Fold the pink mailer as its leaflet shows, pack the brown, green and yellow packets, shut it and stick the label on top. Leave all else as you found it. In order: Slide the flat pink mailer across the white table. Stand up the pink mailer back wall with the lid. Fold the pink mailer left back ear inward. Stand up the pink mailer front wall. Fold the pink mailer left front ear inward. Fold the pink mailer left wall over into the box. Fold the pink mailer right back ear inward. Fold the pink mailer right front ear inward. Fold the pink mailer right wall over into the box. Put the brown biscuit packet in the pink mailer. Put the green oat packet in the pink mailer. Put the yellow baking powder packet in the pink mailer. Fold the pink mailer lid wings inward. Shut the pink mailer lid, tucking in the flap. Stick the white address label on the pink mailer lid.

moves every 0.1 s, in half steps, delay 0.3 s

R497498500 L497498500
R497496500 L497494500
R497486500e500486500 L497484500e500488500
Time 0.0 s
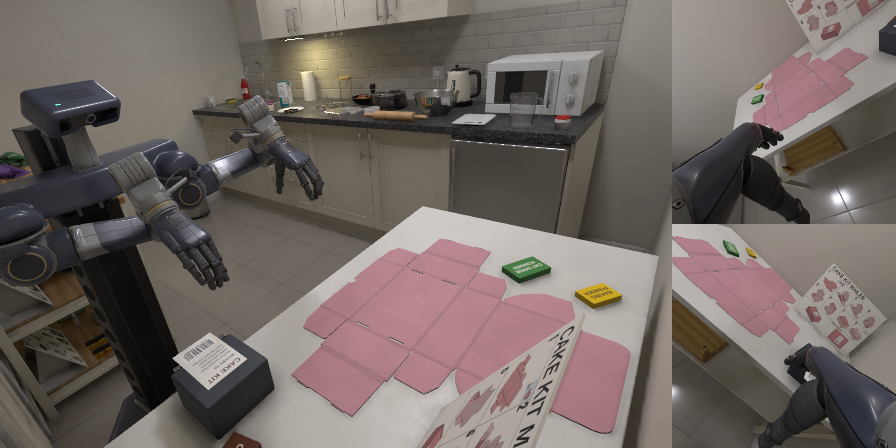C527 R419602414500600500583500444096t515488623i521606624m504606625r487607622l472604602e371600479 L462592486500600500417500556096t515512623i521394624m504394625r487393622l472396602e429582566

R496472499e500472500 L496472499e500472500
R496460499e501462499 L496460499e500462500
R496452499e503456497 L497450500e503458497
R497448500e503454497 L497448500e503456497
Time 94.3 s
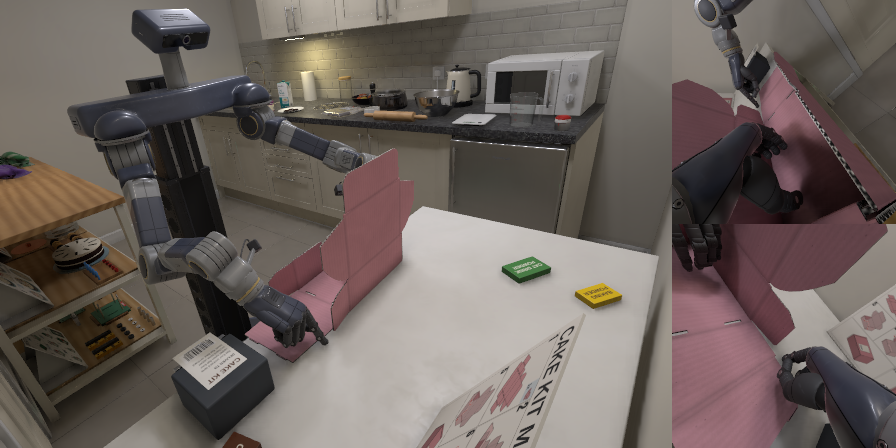C527 R462634391501600500597499477000t533578594i528608623m505540564r491538559l478537554e382610442 L504629453521597485558500582063t515492625i521414626m504414625r488414621l473412609e492590553

R504466499i501501497e507480479 L497498503
R507444496i501500499
R501436499i500499501
R497456503
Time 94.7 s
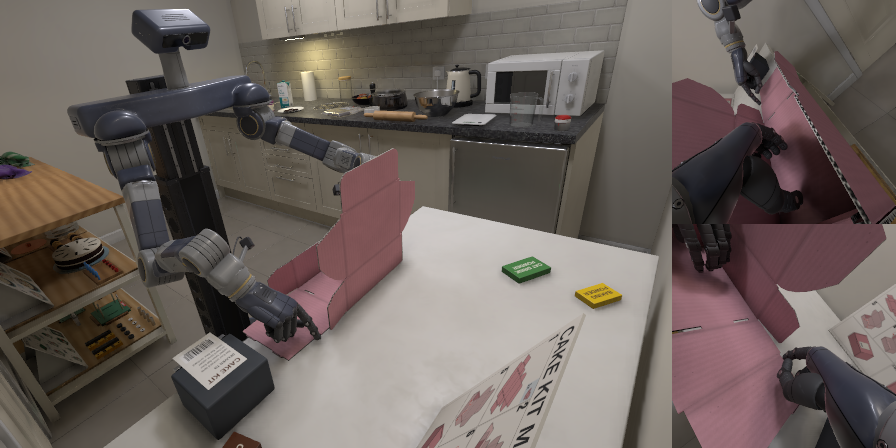C527 R459632394500600500597500477000t533578594i529610621m505540564r491538559l478537554e380612442 L503629453521597485558500582063t515492625i521415626m504414625r488414621l473412609e492591554

R497484503
L499500501
hold
hold
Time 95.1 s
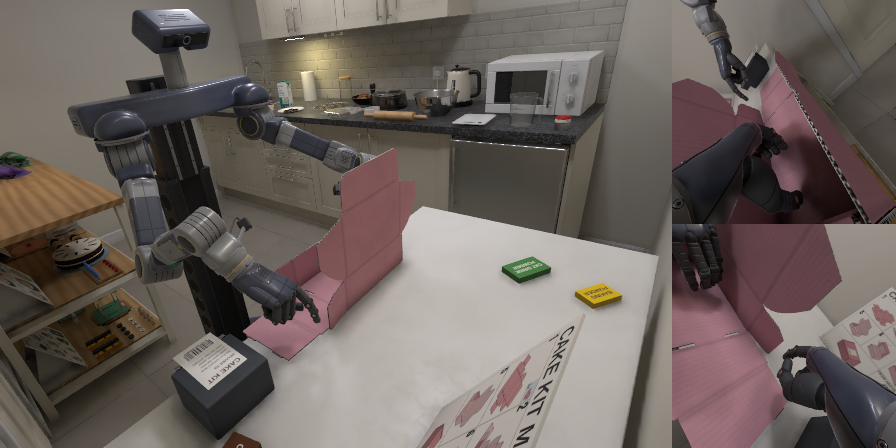C527 R459622394500600500597500477000t533578594i529610621m505540564r491538559l478537554e381608439 L503629454521597485558500582063t515492625i521415626m504414625r488414621l473412609e492591554

hold
R497498503 L499498504
hold
L499498504
hold
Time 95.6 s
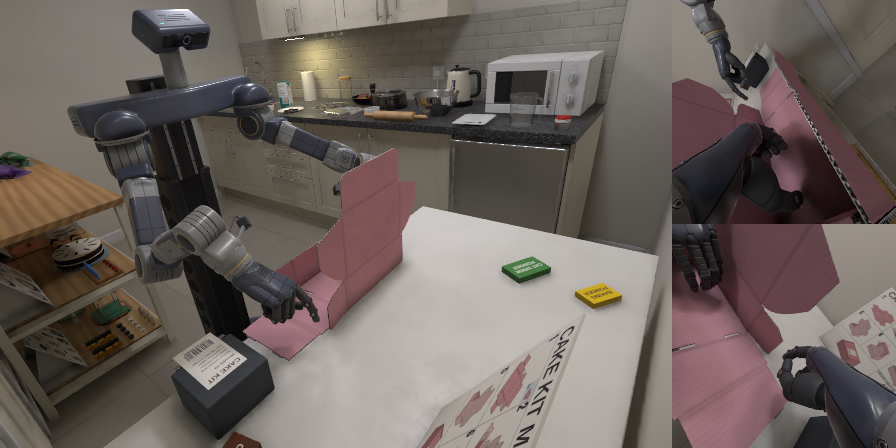C527 R459621394500600500597500477000t533578594i529610621m505540564r491538559l478537554e381608439 L503629454521597485558500582063t515492625i521415626m504414625r488414621l473412609e492591555

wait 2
L503500500500504500500
L506504500500506500500
L503508500
L500514500
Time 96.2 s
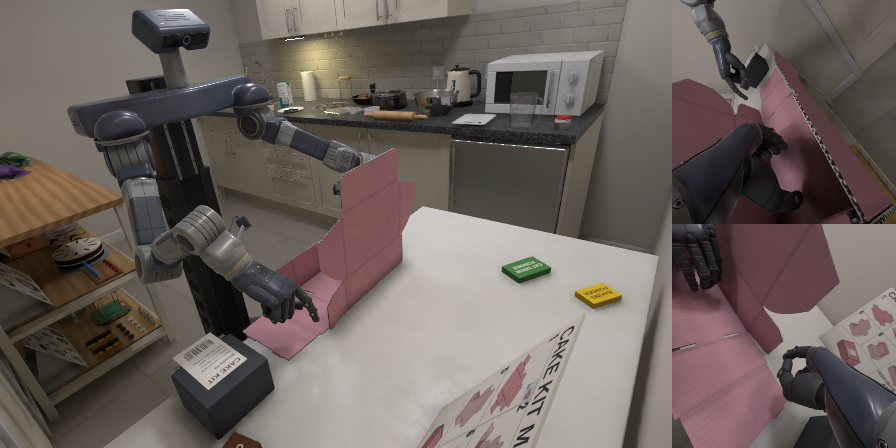C527 R459621394500600500597500477000t533578594i529610621m505540564r491538559l478537554e381608439 L503629454521597485558500581063t515492625i521415626m504414625r488414621l473412609e492591555

L499516501
L499518501
R499500501 L500518503i500499500
hold
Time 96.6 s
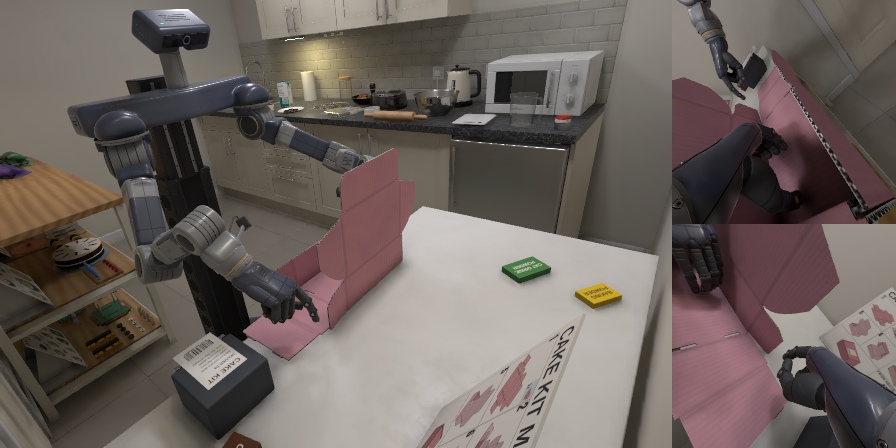C527 R459621394500600500597500477000t533578594i529610621m505540564r491538559l478537554e381608439 L504631453520597484560500580062t515492625i521415626m504414625r488414621l473412609e491591554

hold
Lt501500500i501498500
R501500499501498499500
R507504490500486492500 Li502498500
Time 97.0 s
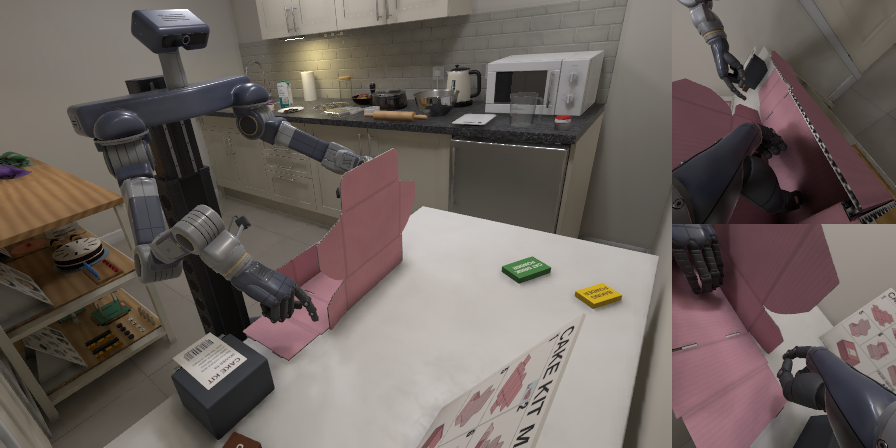C527 R459621394500600500597500477000t533578594i529610621m505540564r491538559l478537554e381608439 L504631453520597483560502580062t514492625i520416625m504414625r488414621l473412609e491592554

R512508479498476487500
R515508473498472484500 Li502498500
R515508473500470483500
R514508474500470483500
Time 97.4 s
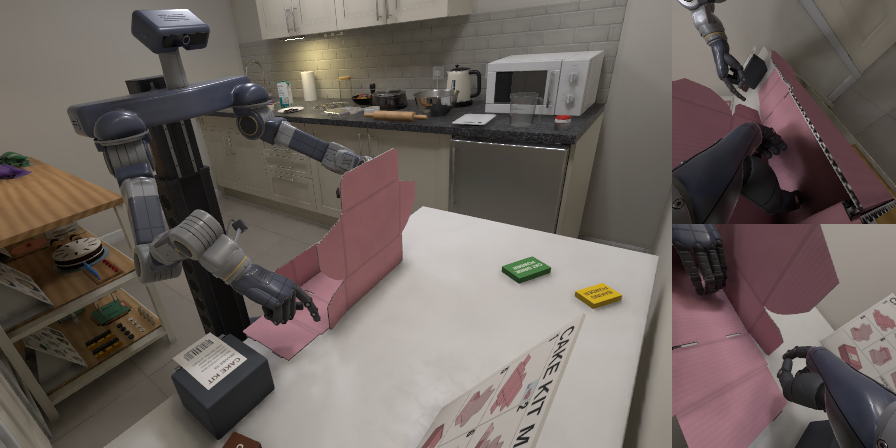C527 R461622392505600500599495487000t533578594i529610621m505540564r491538559l478537554e381607438 L504631453520597483560501580062t515492624i521415625m504414625r488414621l473412609e491592554

R517508480498472482500 Li501497501
R526510505498480487500
R532512528500490494500
R515520542
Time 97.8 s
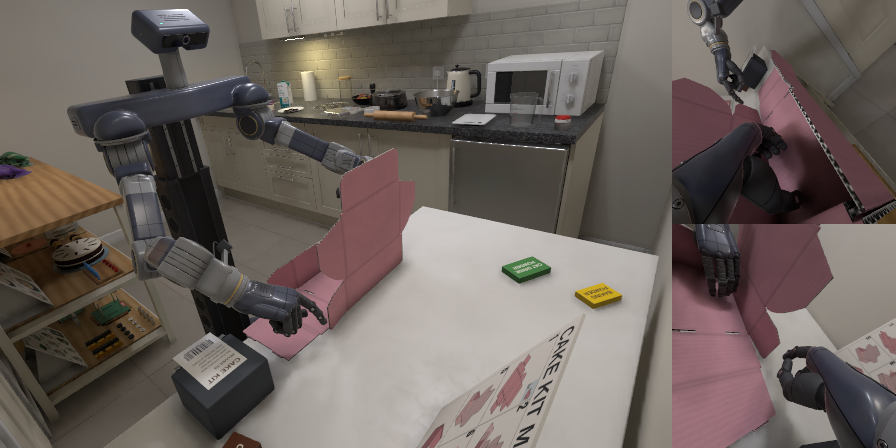C527 R465624386518598502598482509000t533578594i529610621m505540564r491538559l478537554e383602435 L504631453520597483560501580062t515492624i521415625m504414625r488414621l473412609e491592554

R492528551
R473530557
R467524563
R480514570500500500500
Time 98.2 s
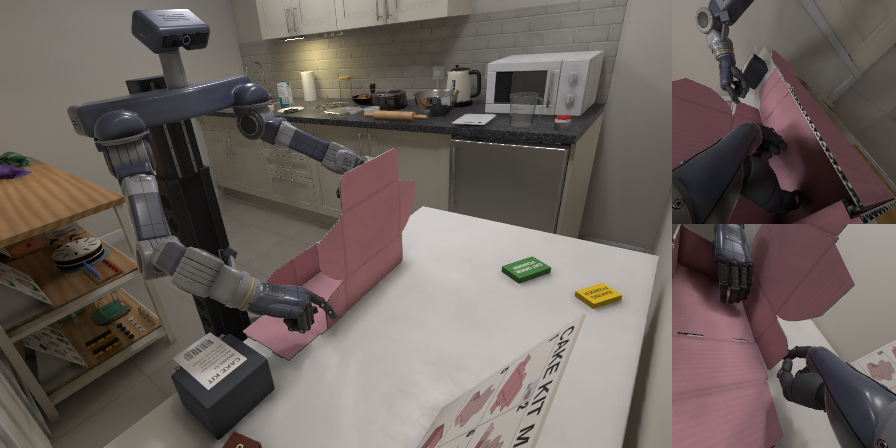C527 R469628393520598503597479514000t533578594i529610621m505540564r491538559l478537554e384604437 L504631453520597483560502580062t515492624i521415625m504414625r488414621l473412609e491592554

R498506576 Li502496500
R520500577500508503500 Lt501500499
R535498573500516506500
R543498559500524506500i502501500
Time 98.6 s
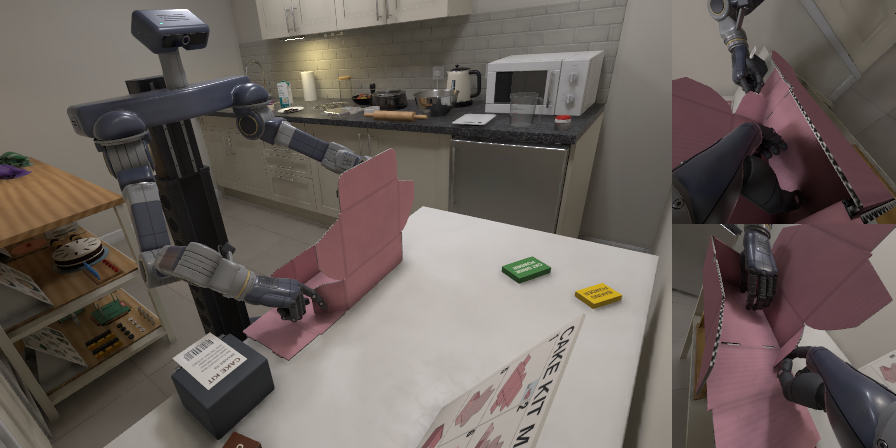C527 R463632407521598502597479513000t533578594i528610621m505540564r491538559l478537554e378616447 L504631453520597483560502580062t515492624i521415625m504414625r488414621l473412609e491592554

R543498542501528504500 Lt500500501
R536498529499530501500i502502499
R527498521500528500500
R519498512500516500500 Lt499501500
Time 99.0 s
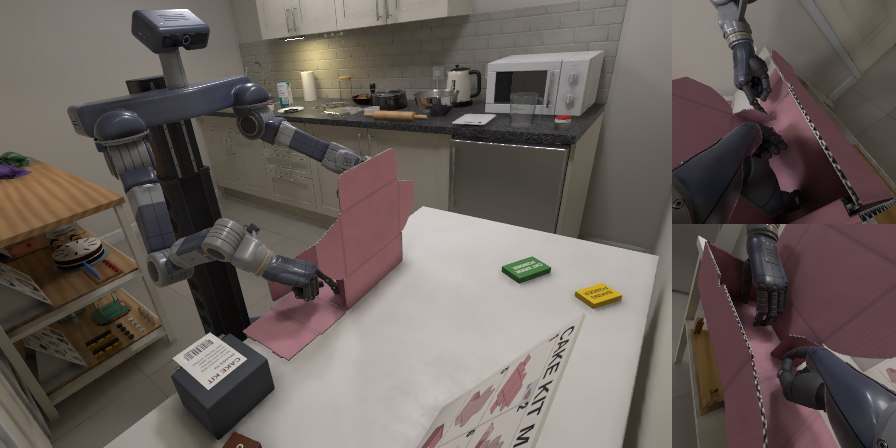C527 R471632422518598500598482499000t533578594i528609622m505540564r491538559l478537554e378621455 L504631454520597483560502580062t516492624i521414625m504414625r488414621l473412609e491592554

R510500504i501503499
R503500500i500503499 Li501497501
R497498497500498500500
R480490489500484500500
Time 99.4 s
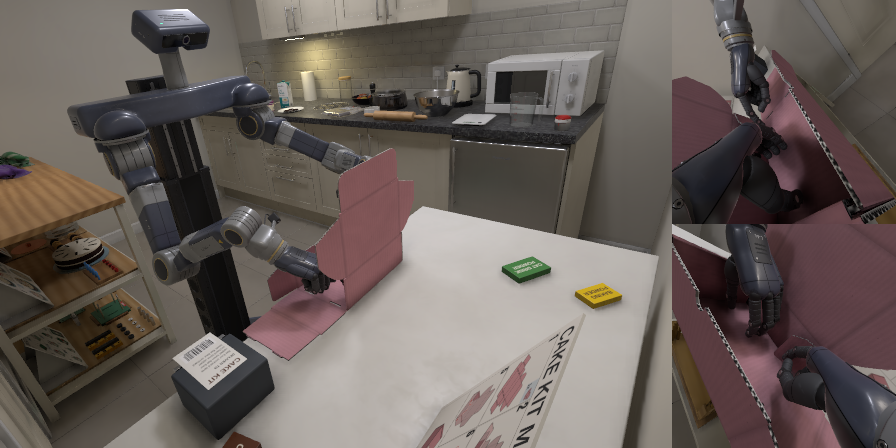C527 R476631426517599497597483483000t533578594i530609622m505540564r491538559l478537554e381622458 L504631454520597483560501580062t515491624i521414625m504414625r488414621l473412609e491592554

R461482477500470500500
R451474464501466499500
R447468454501464499500i499501499
R444460443500462500500i499500500 Li501496500
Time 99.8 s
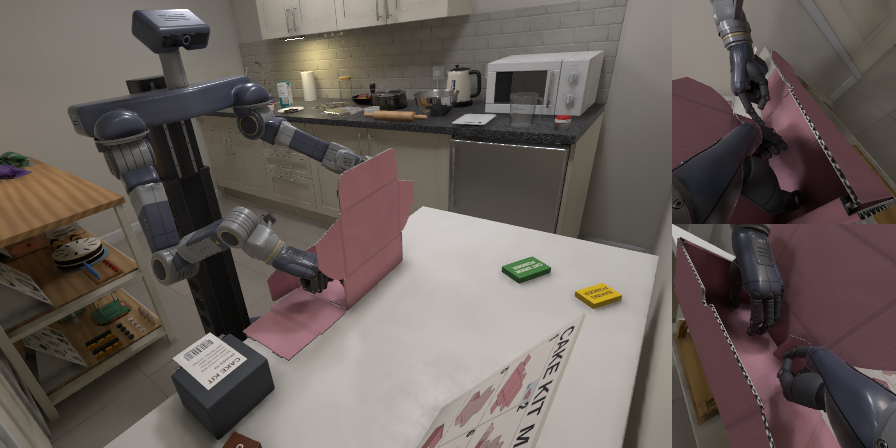C527 R474630424517599498598483491000t533578594i530610621m505540564r491538559l478537554e380622457 L504631454519597483560502580063t515492624i521414626m504414625r488414621l473412609e491592554

R445458441500466500500
R465474464501480501500i500499501 Lt501500500
R489492489
hold
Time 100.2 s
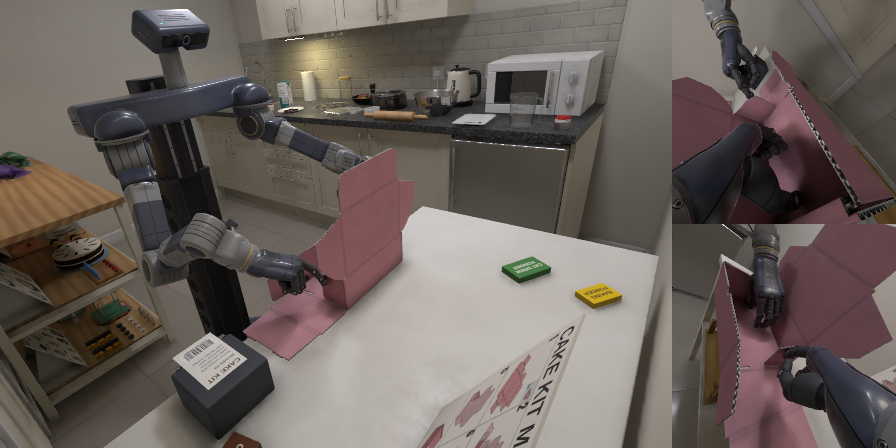C527 R462622413518598502597482518000t533578594i529611621m505540564r491538559l478537554e379617448 L504631454519597483560502580063t515492624i521415626m504414625r488414621l473412609e491592554

R500500500500500500500
hold
R496500496500498500500
R476502482501486499500 Li502496499
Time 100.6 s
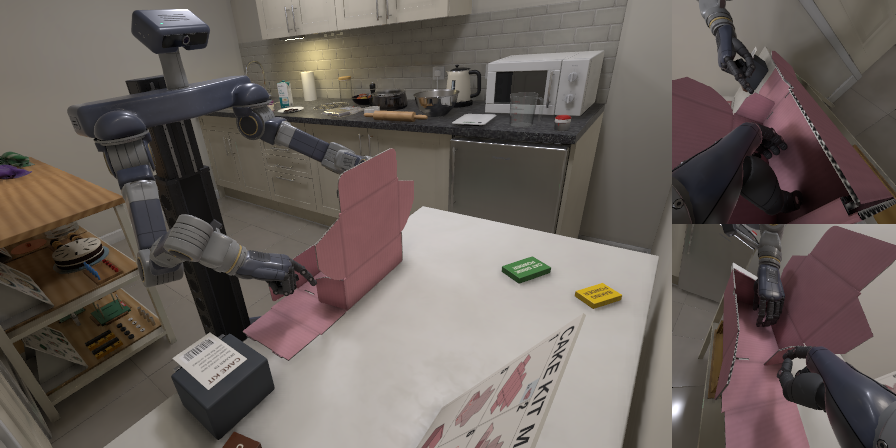C527 R459620411517599504596483524000t533578594i529610622m505540564r491538559l478537554e379613444 L504631454519597483560502580063t515492624i521415626m504414625r488414621l473412609e491592554

R454504467503472497500
R444510463501464496500
R446514467500464497500
R447516480501464499500 Lt501499501
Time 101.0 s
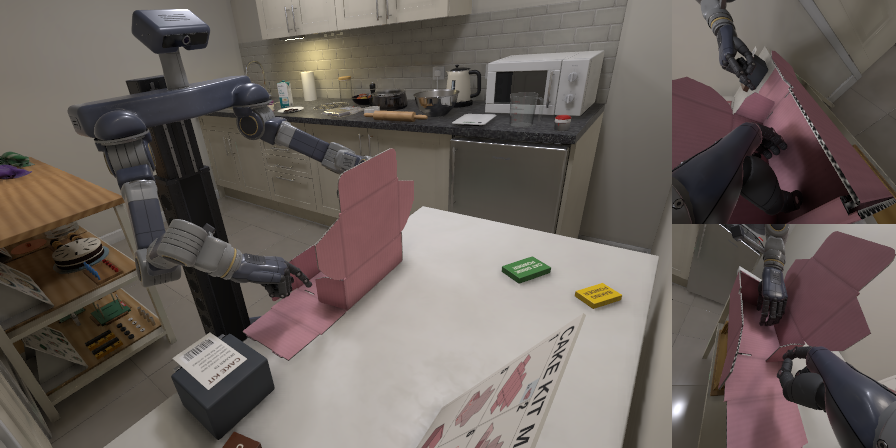C527 R456620408517598506593482531000t533578594i529610622m505540564r491538559l478537554e378612443 L504631454520597483560502580063t515492624i521414625m504414625r488414621l473412609e491592554

R446520495503464497500 Li501496501
R447524518504466496500
R453526538504466496500e476514505
R470526551503470497500e472518509
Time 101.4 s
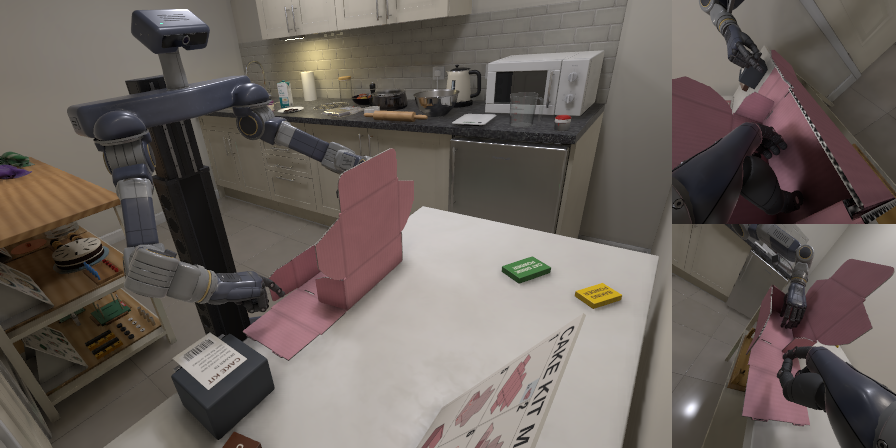C527 R443624402517598512580479556000t533578594i529610622m505540564r491538559l478537554e376607436 L504631453520597483560501580063t515492625i521414625m504414625r488414621l473412609e491592554

R491522555504478499500e473516510 Lt500499500i500501501m500501500
R523520539e492500500 Lt500494499i500504500m501502499
R553518512e518484490 Lt501489499i500507500m501504500
R569512489500500500500 Lt501489499
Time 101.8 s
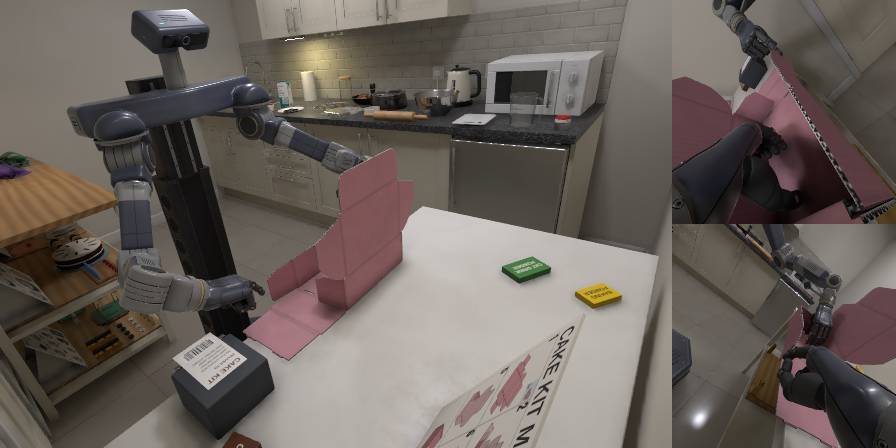C527 R435629411517597518564475572000t533578594i529610622m505540564r491538559l478537554e370610437 L504631453520597483560501580063t515492625i521414625m504414625r488414621l473412609e491592554

R577506478 Lt501493500i500504500m500501500
R580498492493500504500 Lt501499500i500502500m500499500
R580492519487500510500i499501499 Lt501502500i501500500m500498500
R571488544483500512500 Lt501503500
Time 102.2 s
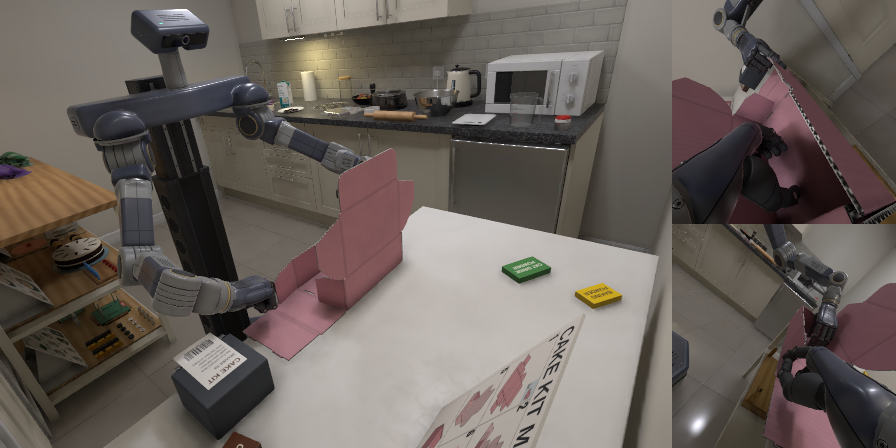C527 R447633412516597520562474574000t533578594i529610622m505540564r491538559l478537554e373607435 L504631453520597483560502580052t514484624i520417625m504418625r488414621l473412609e491592554

R558486561482502513500 Lt501504500
R531490572487502510500i499502499 Lt501505501i501499501m500499500
R508496569
R498500545 Lt501505500
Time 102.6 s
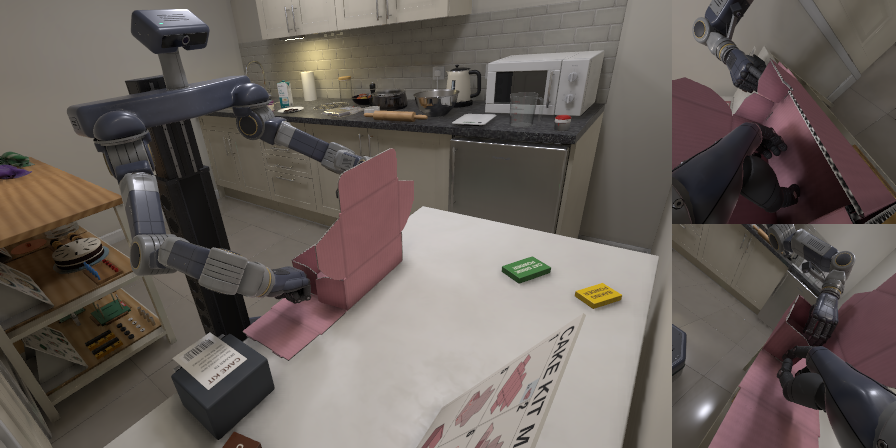C527 R463631417509599511563486576000t533578594i529608622m505540564r491538559l478537554e385600434 L504631453520597483560502580053t515484624i520417625m504416625r488414621l473412609e491592554

R499500518500500500500 Lt501505500
hold
R500498497i501501500 Lm500499500
R500488475500502500500 Li500499500
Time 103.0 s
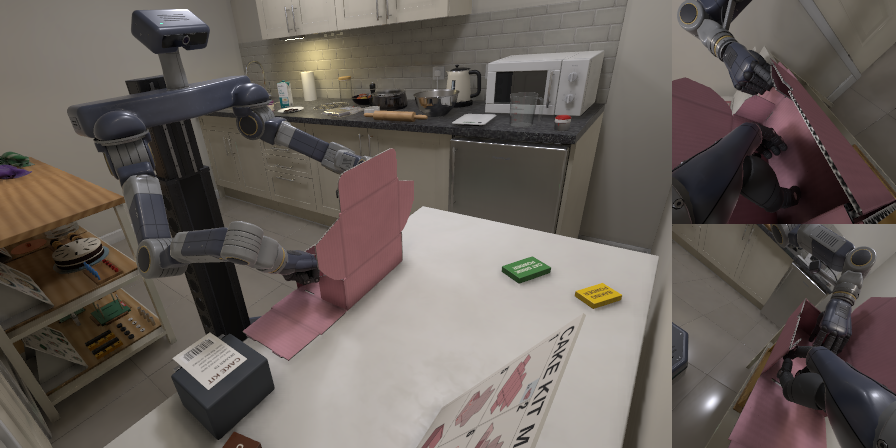C527 R465630429506600506564491576000t533578594i528609621m505540564r491538559l478537554e385605439 L504631453520597483560502580056t515487624i520416625m504416625r488414621l473412609e491592554

R499478449499506499500 Lt500503500
R486470439498506493500i501501500
R471468441496504487500
R461466443493502482500i501500500e464496479
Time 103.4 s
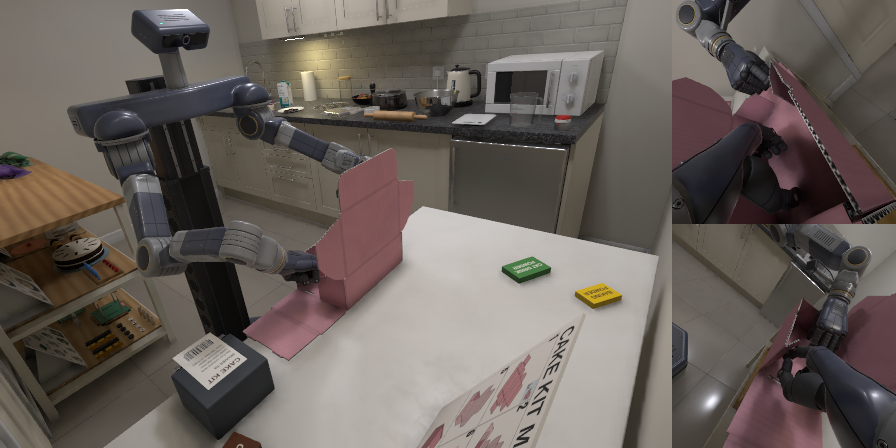C527 R465628425506600506565491575000t533578594i528610621m505540564r491538559l478537554e386604438 L504631453520597483560502580058t514488624i520416625m504415625r488414621l473412609e491592554

R460466447493502482500i500499500
R475480468496502490500
R493494490
hold
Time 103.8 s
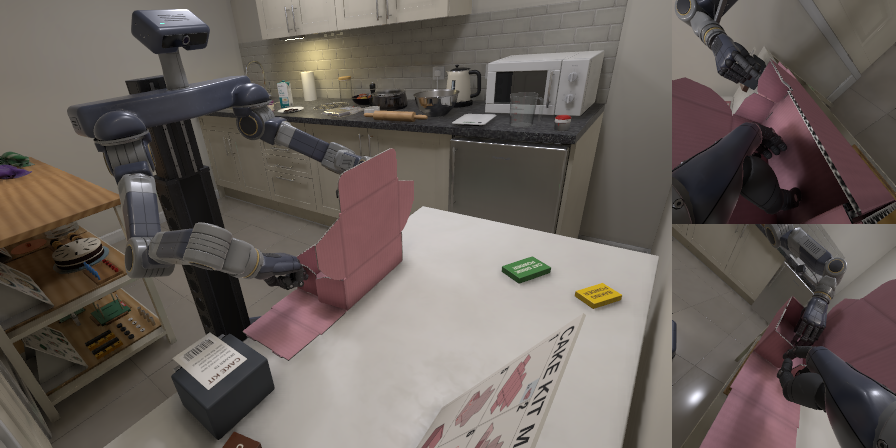C527 R459621412517599502566487574000t533578594i529611621m505540564r491538559l478537554e382601433 L504631453520597483560502580058t514488624i520416625m504415625r488414621l473412609e491592554

hold
hold
hold
R501502501
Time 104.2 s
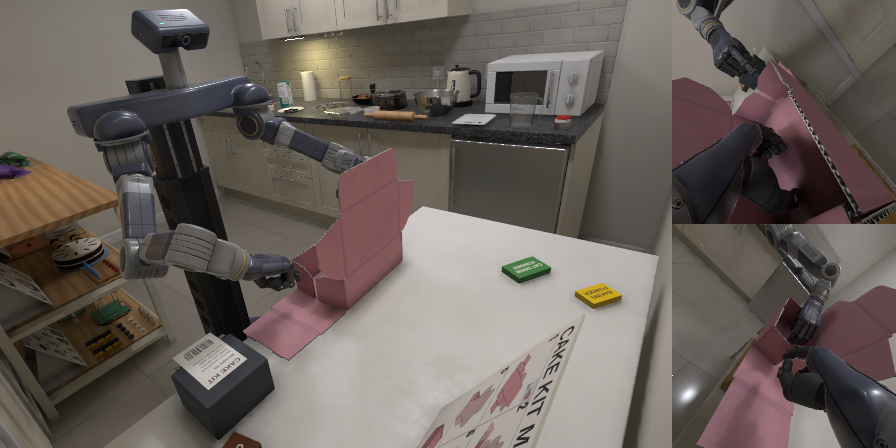C527 R457619409520598501566486574000t533578594i529610621m505540564r491538559l478537554e379601432 L504631453520597483560502580059t514489624i520416625m504415625r488414621l473412609e491592554

R503502500
hold
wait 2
R476510502490502487500
R451520502478502476500
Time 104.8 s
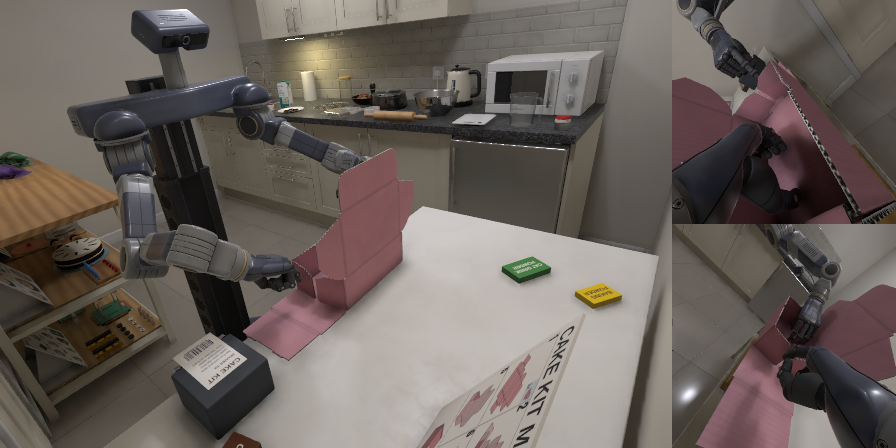C527 R457620409519598501566486574000t533578594i529610621m505540564r491538559l478537554e379601432 L504631453520597483560502580059t514489624i520416625m504415625r488414621l473412609e491592554

R439524502476502474500
R442524502477504472500
R445526502478504473500
R445526502477502475500
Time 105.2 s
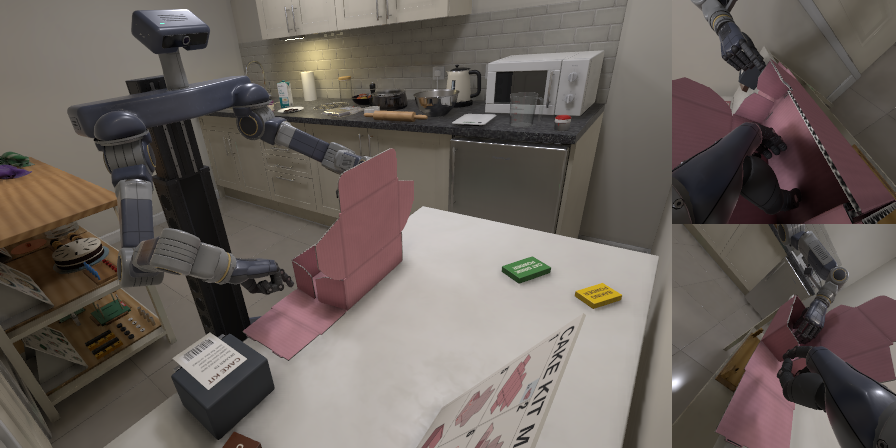C527 R450622409531595491565486574000t533578594i529610621m505540564r491538559l478537554e372608436 L504631453520597483560502580059t514489624i520416625m504415625r488414621l473412609e491592554

R443526501477502475500
R445528502477502475500
R455536501478504473500
R467542499478504473500
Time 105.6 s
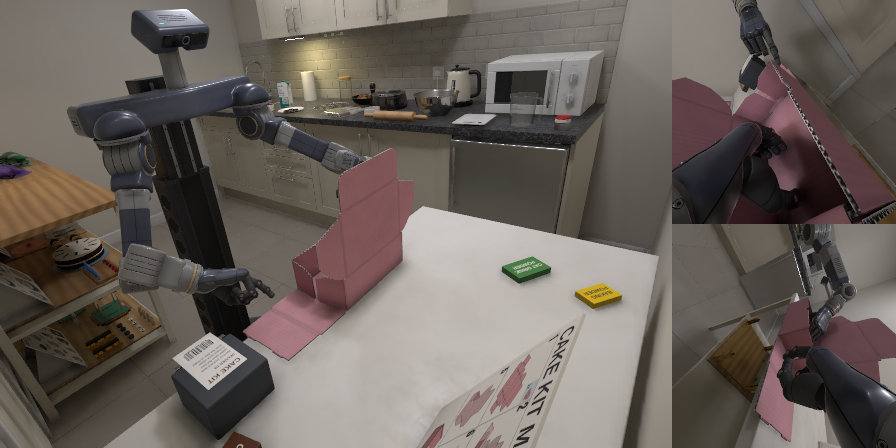C527 R438627408549583473564486575000t533578594i529610621m505540564r491538559l478537554e360622450 L504631453520597483560502580059t514489624i520416625m504415625r488414621l473412609e491592554

R490548493480502478500
R513548487484502485500
R528530477491502492500
R535510473
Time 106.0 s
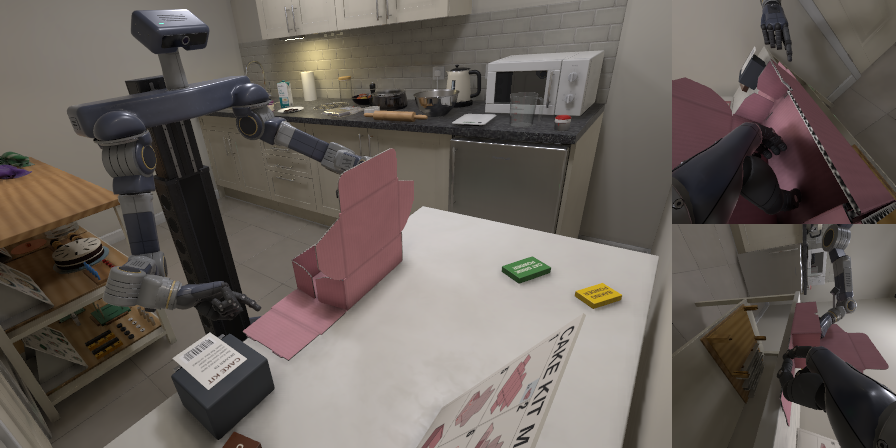C527 R430635407564566459564486576000t533578594i529610621m505540564r491538559l478537554e355630468 L504631453520597483560502580059t514489624i520416625m504415625r488414621l473412609e491592554

R524500481
hold
hold
hold
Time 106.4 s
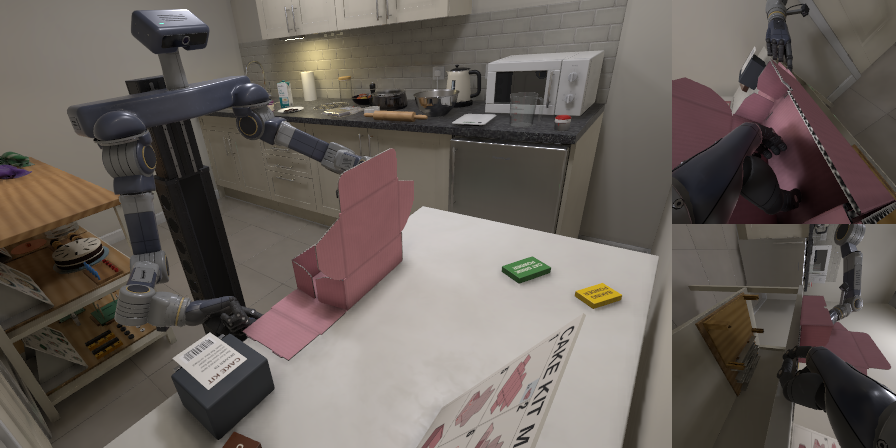C527 R436640402567559455563486576000t533578594i529610621m505540564r491538559l478537554e356630469 L504631453520597483560502580059t514490624i520416625m504415625r488414621l473412609e491592554

R500480497507500496500
R498464493517500494500
R500466492525496494500
R501476490531494497500
R507474490534494499500
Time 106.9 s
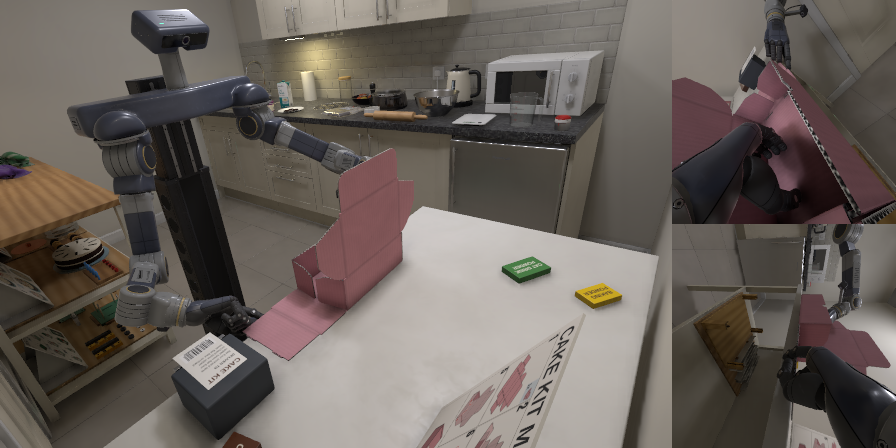C527 R436639402567560456563484576000t533578594i529610621m505540564r491538559l478537554e356630468 L504631453520597483560502580059t514490624i520416625m504415625r488414621l473412609e491592554

R511468494535492501500i498500500
R516464498535490504500i497501500
R520462500533488507500e510466443
R526464505531486508500e515462445
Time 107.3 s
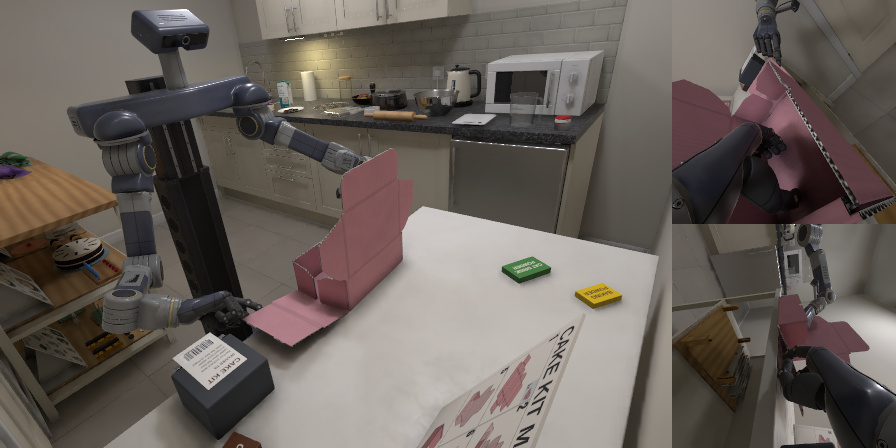C527 R437632400570567476560463572000t533578594i530609622m505540564r491538559l478537554e358625455 L504631453520596483560501580059t514489624i519415625m504415625r488414621l473412609e491592553

R528466508530484509500i498502499
R530468509530484509500
R533468512530484509500
R538468518528482511500i500503499
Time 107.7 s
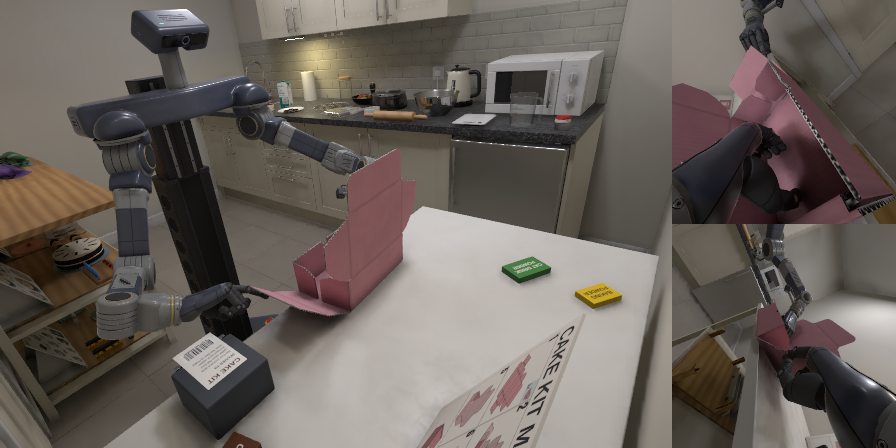C527 R441625401568573498555451567000t533578594i529609622m505540564r491538559l478537554e360619446 L504631453521596483560501580059t514489624i519415625m504415625r488414621l473412609e491592554

R546470522527480512500
R550472523526480511500
R554474527527480509500
R559480537526482508500i501502499
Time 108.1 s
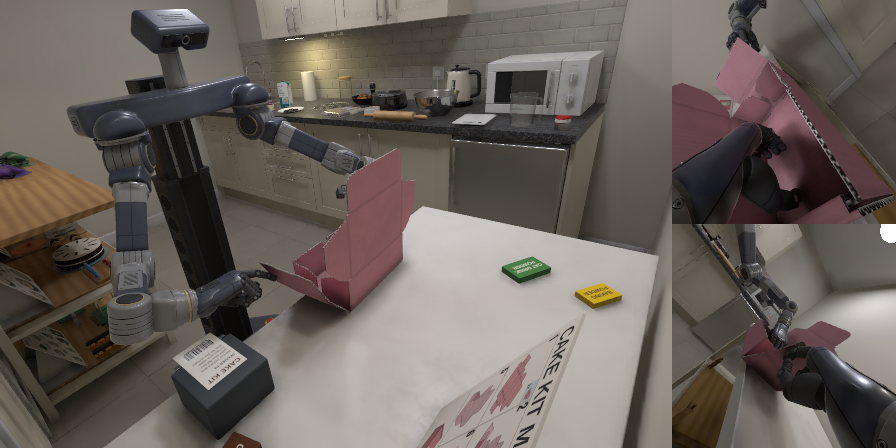C527 R448618404561576524551440562000t533578594i528609622m505540564r491538559l478537554e368609436 L504631453521596483560501580059t514489624i519415625m504415625r488414621l473412609e491592554

R559486543521484507500
R537494531513490504500
R513498513i500501500
hold
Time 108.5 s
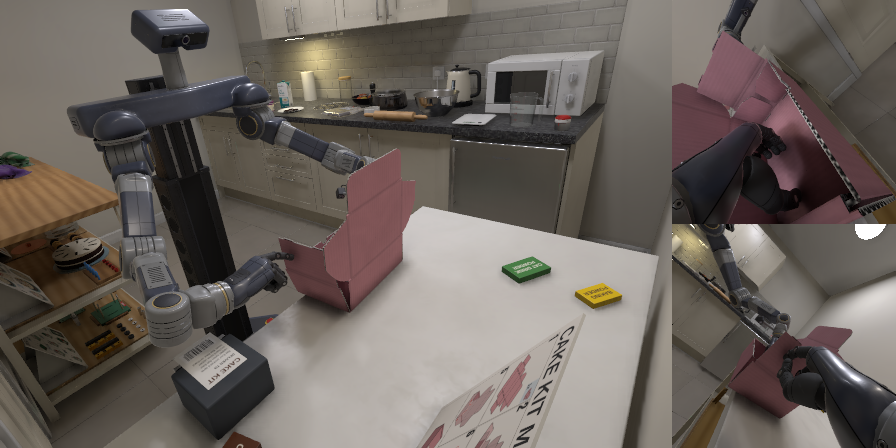C527 R460613411549573548547432556000t533578594i528610621m505540564r491538559l478537554e381598431 L504631453521596483560501580059t514489624i519415625m504415625r488414621l473412609e491592554

hold
Ri500499500
Rt499493508i499498501m500499504r500500501
Rt497472524i496497502m500500523r500495511l501498504
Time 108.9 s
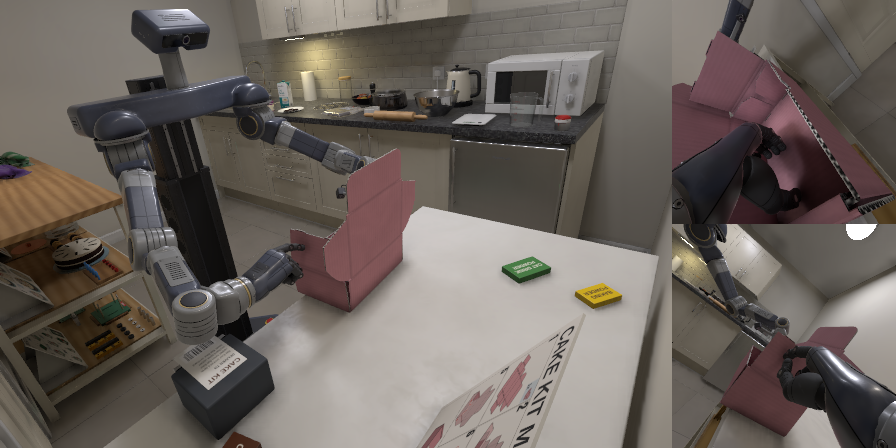C527 R464612415546571554545429554000t533578594i529611621m505540564r491538559l478537554e386594431 L504631453521596483560501580059t514489624i519415625m504415625r488414621l473412609e491592554

Rt491443531i496494503m499526552r498509545l501498527
Rt487428522i496494503m499559554r497545561l498521550
Rt485438506i497497502m499557534r496571546l493560545
Rt490462496i497500500m500536508r498560517l492563521
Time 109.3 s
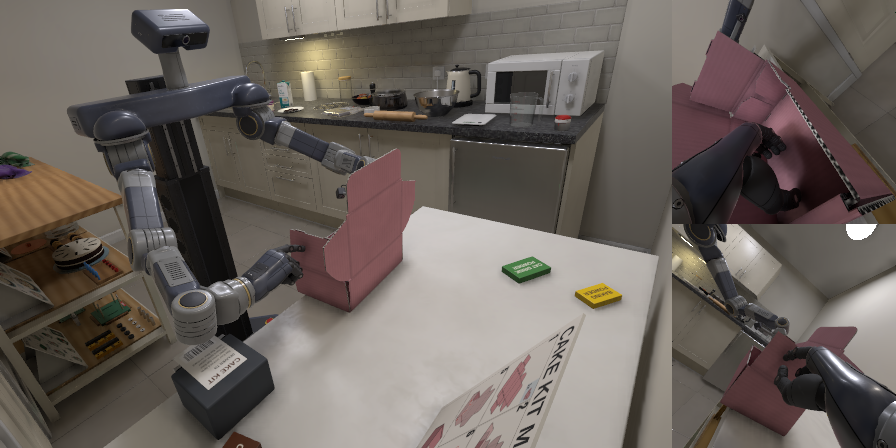C527 R464612415546571554545429554000t531562611i526609622m505538580r491534566l479536557e386594431 L504631453521596483560501580059t514489624i519415625m504415625r488414621l473412609e491592554

Rt495483496i497501500m500518500r501530499l497545496
Ri497502499r501510498
Rl501508496
Rt500507501i499496500m500497499r500497500l501500500
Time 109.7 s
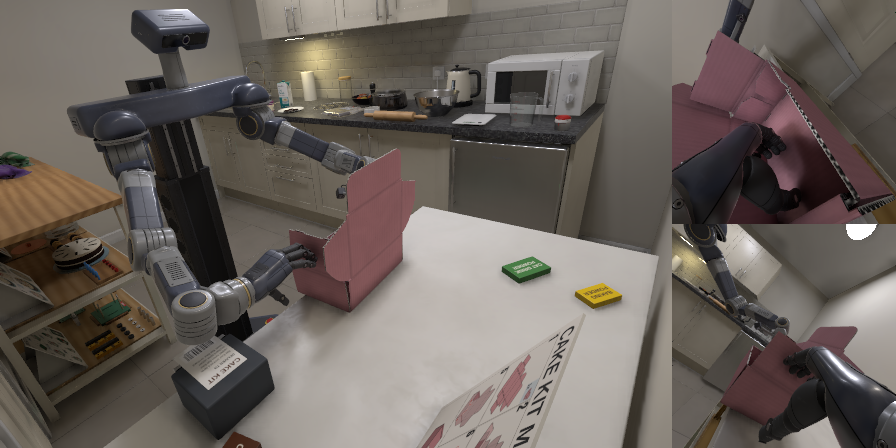C527 R464612415546571554545429554094t516491624i522603625m504598625r487602623l472592608e386594431 L504631453521596483560501580059t514489624i519415625m504415625r488414621l473412609e491592554

R510496507493508493500t500511501i501486501m500489499r500488500l500493504
R520490511484520485500t500515501i501485501m500488500r500488500l500492504
R523488511480524481500t500512500i501488500m500487500r500488500l500492504
R523488511478524479500t500509501i500496501m500497501r500492500l500493503
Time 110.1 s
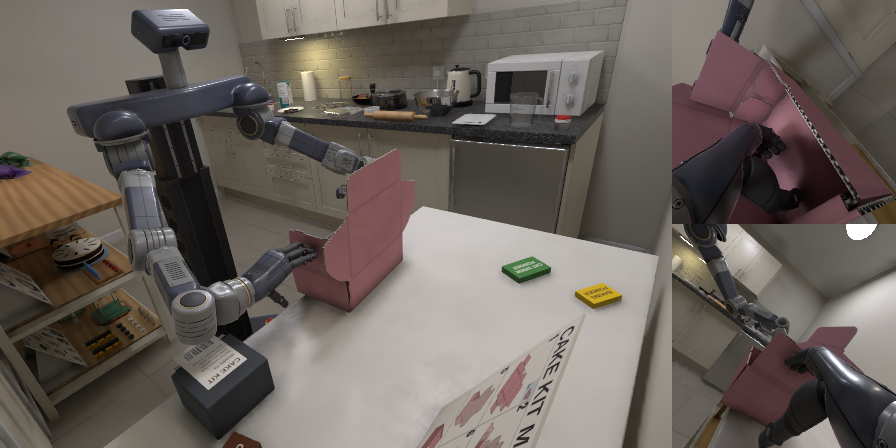C527 R465612415547571553545429554095t515492624i520602625m504603625r488604622l472603603e386594431 L504631453520596483560501580059t514489624i519415625m504415625r488414621l473412609e491592554

R526488514480524481500t501524499i500488500m500492500r500494500l500494502e475546532
R526488514481524479500t502533495i499482499m500489499
R526490511481524479500t501524496i500488499m500490499
R527492512480524481500t499483501i500511500m500502500
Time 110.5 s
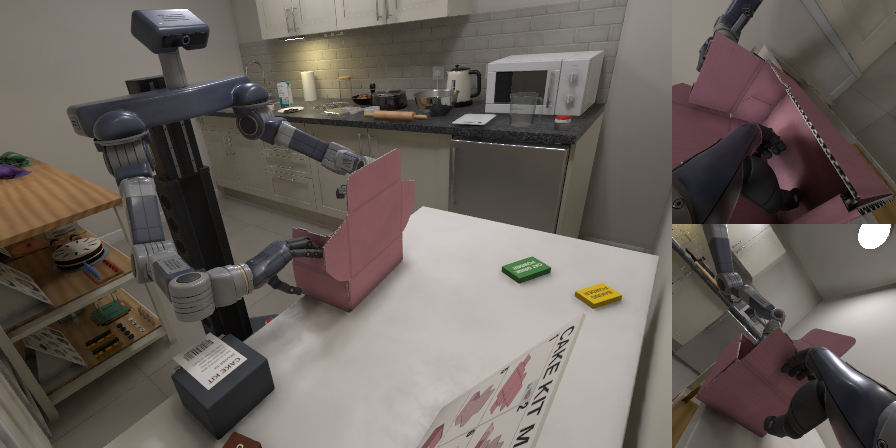C527 R471609417565569532545431557066t515507625i521586626m504590626r488589622l472592608e380606437 L504631453521596483560501580059t514489624i519415625m504415625r488414621l473412609e491592554

R530498521480520486500i501520501
R532510531482512493500t499486502i501512501m500497501r500491500l500493501
R532526536480506506500t500493499i501513499m500501500r500499500l500499500
R527540535478502515500t500502500i501502500m500498500r500498500l500497500
